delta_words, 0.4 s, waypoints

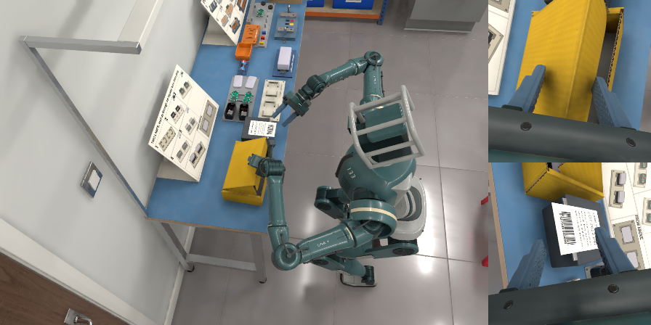R 42 1370 1054, -73 51 -45, -61 -79 10, 60. L -56 1354 835, -29 75 60, 86 48 -18, 57. Base. Camera 1480, -7 85 52, 100 8 0

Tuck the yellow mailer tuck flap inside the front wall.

R right 0 L right 5 down 17 near 2 tipleft 1 open 1 B500500500
